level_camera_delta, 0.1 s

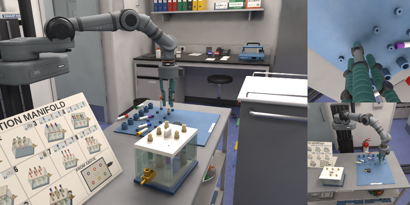R 65 438 1305, 0 100 0, -37 0 -93, 30. Base. Camera 509, -1 31 95, 100 3 0

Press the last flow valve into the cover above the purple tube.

R501499499501500499500 B500500500
